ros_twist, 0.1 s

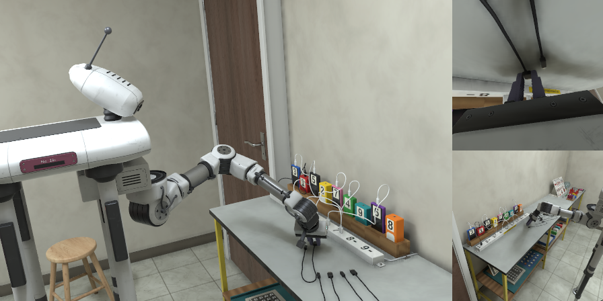R 822 -19 28, 39 43 -81, -75 66 0, 16. Base. Camera 29 -1390 822, 32 91 -26, 93 -35 -10

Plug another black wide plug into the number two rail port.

twist: {linear: {x: -0.026, y: 0.150, z: 0.169}, angular: {x: -0.45, y: 0.27, z: 0.43}}
gripper: {position: 0.000}
cmd_vel: {linear: {x: 0.000, y: 0.000}, angular: {z: 0.00}}
